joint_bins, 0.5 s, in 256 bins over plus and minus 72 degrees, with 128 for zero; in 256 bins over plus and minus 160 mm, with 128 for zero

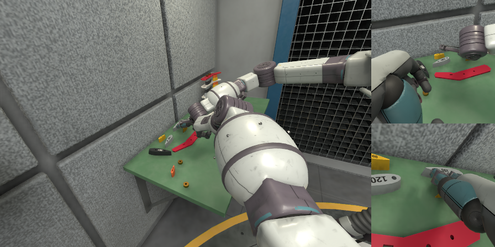R joints 103 41 -98 80 46 -79 105, 867 -337 816, 0 -1 -100, 58 -82 1, 35, tips 72 128 91, 37 177 119, 7 191 125. L joints 103 42 -81 117 59 -56 75, 676 -49 1026, -12 -43 -89, -97 25 0, 35, tips 23 -20 140, 24 -96 141, 8 -55 92. Torso joints 457. Base. Camera 587 525 1422, 28 -83 -49, -96 -28 -8

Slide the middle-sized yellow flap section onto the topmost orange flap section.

127 130 129 137 126 123 133 71 128 128 128 128 128 128 127 127 129 128 128 128 128 128 128 128 74 128 128 128 128 128 128 128 128 128 128 128 128 128
